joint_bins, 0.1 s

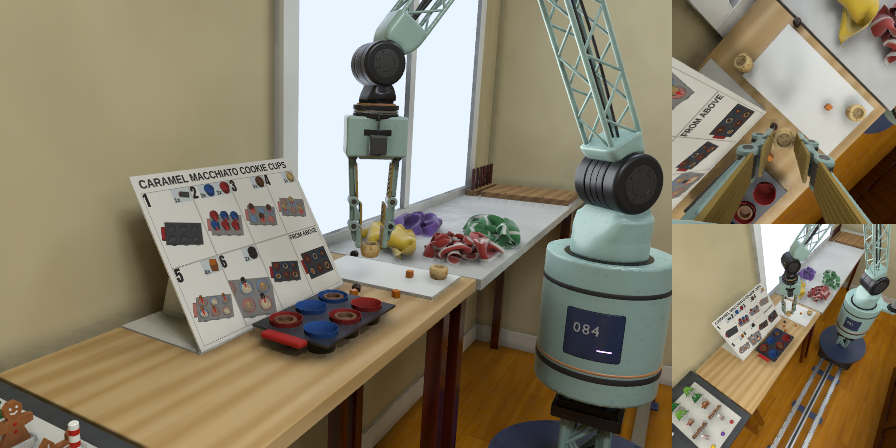R joints 41 22 120 -1 38 104, 491 -403 122, 0 -1 -100, -58 82 0, 39. Torso joints 13. Base. Camera 1518 131 397, -84 -50 -21, -52 85 2

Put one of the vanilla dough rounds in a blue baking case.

121 132 120 128 132 135 48 128 128 128 128
